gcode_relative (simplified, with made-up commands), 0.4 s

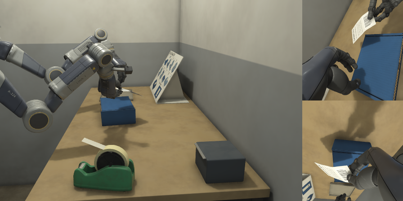R 590 15 164, 57 78 -27, -31 -10 -95, 0, tips 15 41 124, 23 50 125, 6 53 125, -11 42 56, -22 41 51. L 617 196 166, -3 4 -100, -59 80 5, 24, tips 15 -28 124, 23 -66 126, 6 -66 126, -10 -40 66, -21 -39 59. Base. Camera 340 -1063 422, 33 90 -27, 94 -35 -1

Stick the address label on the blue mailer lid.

T1 G91 G1 X-8.4 Y57.7 Z0.1 A-0.1 B0.3 C3.7 S0.0
T2 G91 G1 X0.0 Y0.3 Z-0.1 A0.0 B0.0 C0.0 S23.5
